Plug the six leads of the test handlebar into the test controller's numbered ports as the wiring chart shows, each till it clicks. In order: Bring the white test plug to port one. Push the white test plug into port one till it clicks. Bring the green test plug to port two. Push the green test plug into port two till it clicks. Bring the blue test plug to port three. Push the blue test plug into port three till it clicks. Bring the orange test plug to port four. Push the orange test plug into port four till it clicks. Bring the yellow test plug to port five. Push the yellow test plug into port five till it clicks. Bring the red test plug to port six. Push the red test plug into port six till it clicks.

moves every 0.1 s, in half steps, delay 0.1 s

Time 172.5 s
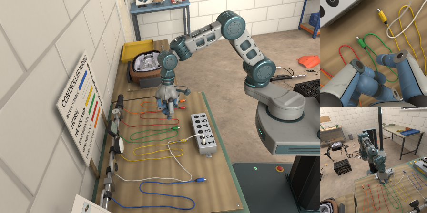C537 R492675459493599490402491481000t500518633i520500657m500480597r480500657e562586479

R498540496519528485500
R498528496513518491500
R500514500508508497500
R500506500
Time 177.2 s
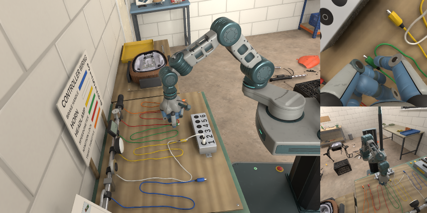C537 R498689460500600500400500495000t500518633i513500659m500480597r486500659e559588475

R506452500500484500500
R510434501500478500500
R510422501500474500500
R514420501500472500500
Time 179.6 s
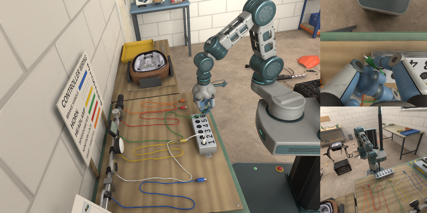C537 R537684473501600501433501426000t500518633i513500659m500480597r486500659e593577486

R494508498517500483500
R496504498526500478500
R496502496530500476500
R496502494530500476500
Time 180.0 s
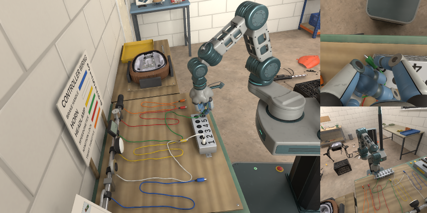C537 R536684472513598514434519427000t500518633i513500659m500480597r486500659e585578482

R496504496530500474500
R496504496530500474500
R496506496528500478500
R498508496523500482500
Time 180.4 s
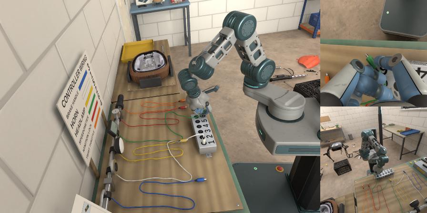C537 R536685472532588535441547435000t500518633i513500659m500480597r486500659e568584468

R500510498515500489500
R500514500
R500514502i497500498r504500497
R500514502i498500497r505500496
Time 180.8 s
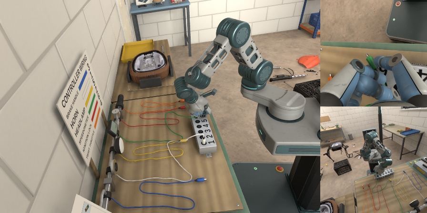C537 R536685472536584540443554438000t500518633i513500659m500480597r486500659e563586463

R500514502i497500497r507500496
Ri494500496r511500494
Ri492500497r512500495
hold
Ri494500499r510500496
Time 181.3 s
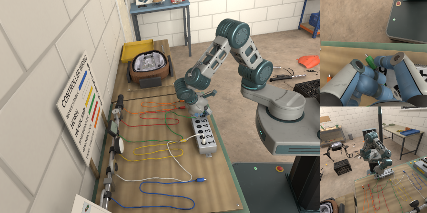C537 R536686472537584540444554438000t500518633i514500658m500480597r485500658e563587463

R500502502500500500500i494500500r510500497
R500496502
R500494502i493500499
Ri490500496r513500494
Ri487500493r513500493
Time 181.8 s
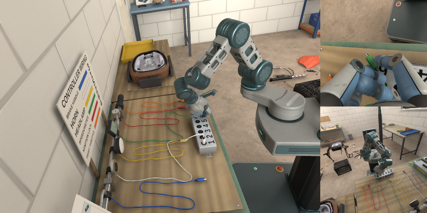C537 R536685472537584540444554438000t500518633i516500661m500480597r486500659e563586463

Ri488500494
Rr512500494
Ri486500493r514500493
hold
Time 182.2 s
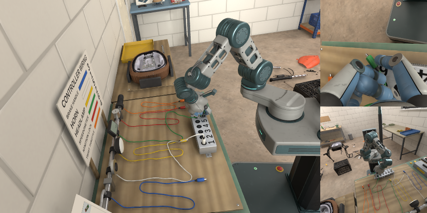C537 R536685472537584540444554438000t500518633i516500660m500480597r487500659e563586463

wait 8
R500496500
R500490500
R500480500494498502500
R498470502486494505500
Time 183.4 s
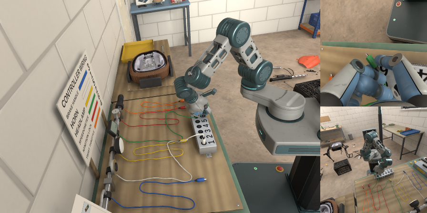C537 R536684472536584540444554438000t500518633i516500660m500480597r487500659e565585464

R496458504475490508500
R492452501465486512500
R490456493457484515500
R491464481451482517500
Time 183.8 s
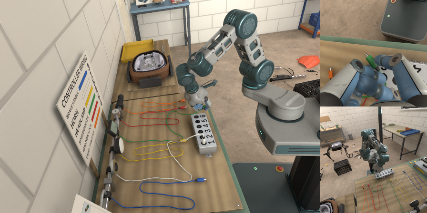C537 R534675471527593525446536424000t500518633i516500660m500480597r487500659e577579476

R492478467449480517500
R491488457449480517500
R491496449449482517500
R492498447447482516500
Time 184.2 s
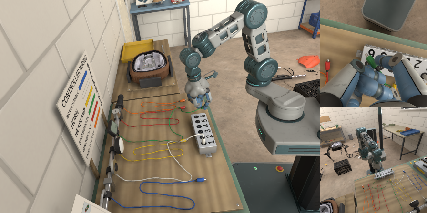C537 R532671463513599494456501410000t500518633i516500660m500480597r487500659e587577485

R492500447447480516500
R492500447447480516500
R492502445447482516500
R492504445447482516500e470522528
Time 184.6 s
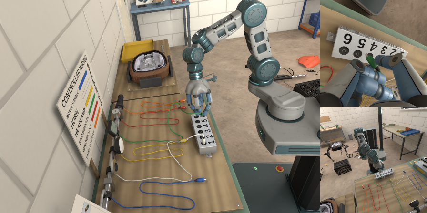C537 R530671451505592461471464411000t500518633i516500660m500480597r487500659e585578490

R489506449447482516500e460532531
R491512453449480517500
R495522460449482517500
R498530466451484515500
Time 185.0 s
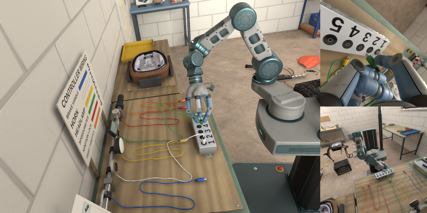C537 R528672440502573431490432427000t500518633i516500660m500480597r487500659e576586496

R500530472459486513500
R499530480471490510500
R501524486484494505500
R500514494
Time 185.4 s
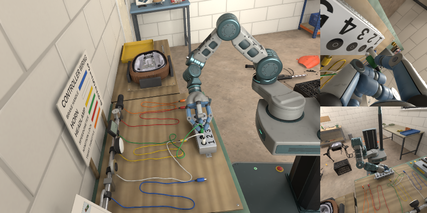C537 R528678434504554416502416446000t500518633i516500660m500480597r487500659e565595500

R502506496498500500500
hold
hold
hold
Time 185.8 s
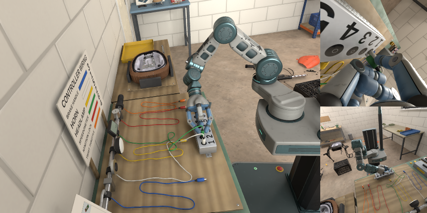C537 R528679434504552415502415448000t500518633i516500660m500480597r487500659e564596500

hold
hold
hold
R498502502
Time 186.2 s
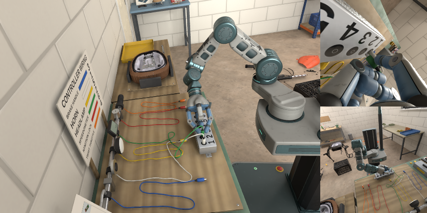C537 R528679434504552415502415448000t500518633i516500660m500480597r487500659e564596500

R498506502498500502500
R498508500
R498508500
R498508500
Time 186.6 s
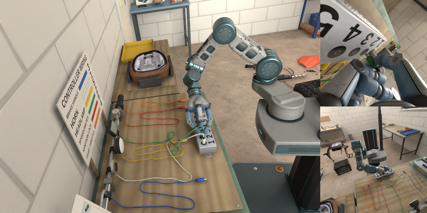C537 R528680434504551414503414449000t500518633i516500660m500480597r487500659e563597500

R500508500
R500508500
R500508500
R500510500
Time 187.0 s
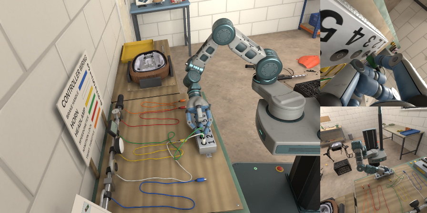C537 R528681434504551414503414449000t500518633i516500660m500480597r487500659e563598500

R500510500
R500510498
R500510496
R500508496
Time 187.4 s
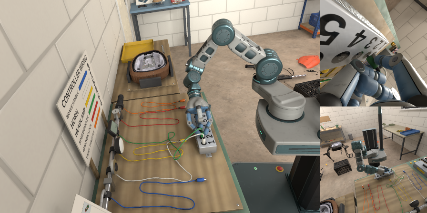C537 R528682434504551414503414449000t500518633i515500660m500480597r487500659e562599500

R500506496
hold
hold
Ri503500500r495500500
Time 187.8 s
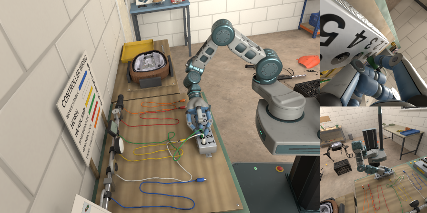C537 R528682433504551414503414449000t500518633i515500660m500480597r487500659e562599500

Ri505500500r494500500
Ri506500500r494500500
Rr494500500
Ri501500499r498500500
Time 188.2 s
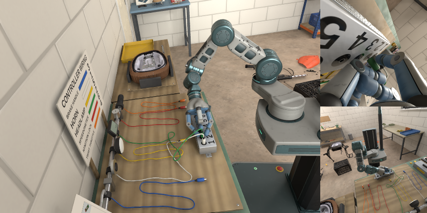C537 R528683433504551414503414449000t500518633i519500660m500480597r483500659e562599500

Rr499500499
Ri499500498
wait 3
R500494500
R500488498
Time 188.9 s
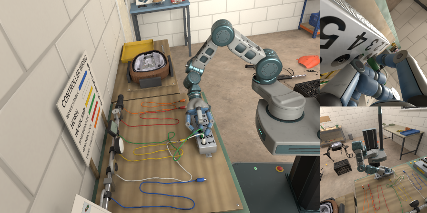C537 R528683433504551414503414449000t500518633i520500658m500480597r480500658e562599500

R500482498502500500500
R502480498
R502482498502500500500
R500486498
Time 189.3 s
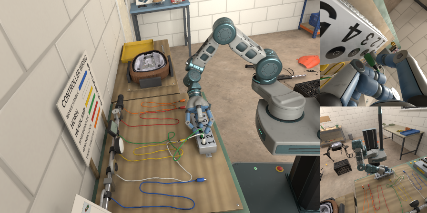C537 R528679433504552415503415448000t500518633i520500658m500480597r480500658e564596499

R498492500
hold
hold
hold
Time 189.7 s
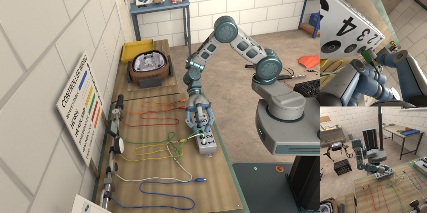C537 R528678433504553415503415447000t500518633i520500658m500480597r480500658e565595499

Ri494500500r506500500
hold
Ri494500500r506500500
Ri492500499r508500499
Ri493500498r507500498
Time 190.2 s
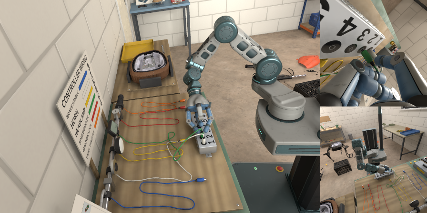C537 R528678433504553415503415447000t500518633i514500658m500480597r486500658e565595499

hold
Ri494500498r506500498
Ri491500496r509500496
Ri489500495r511500496
Ri488500494r512500495
Ri487500493r513500493
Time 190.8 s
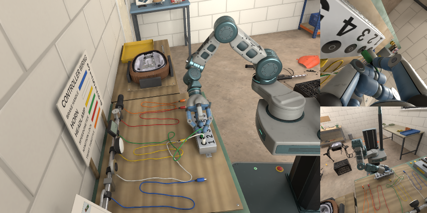C537 R528678433504553415503415447000t500518633i511500658m500480597r490500658e565595499

Ri486500492
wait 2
R500504500
R500508500
R500512500
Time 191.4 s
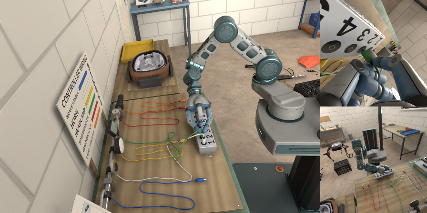C537 R528678433504552415503415448000t500518633i511500658m500480597r490500658e565595499

R500516502502500498500
R500520502
R500522502i496500498r503500498
R500518500i494500496r506500496
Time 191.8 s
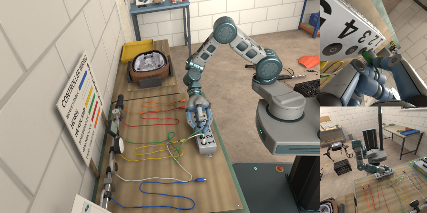C537 R528679433504552415503415448000t500518633i510500657m500480597r490500658e564596499

R500520502i491500495r508500495
Ri489500494r511500493
Ri489500495r513500493
Ri490500496r512500494
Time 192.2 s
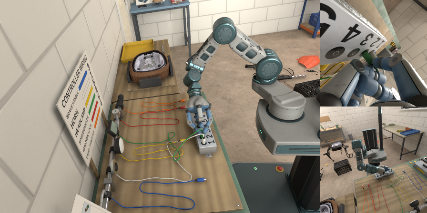C537 R528680433504552415503415448000t500518633i510500657m500480597r489500657e563597500

hold
Ri506500500r494500500
hold
Ri506500500r494500500
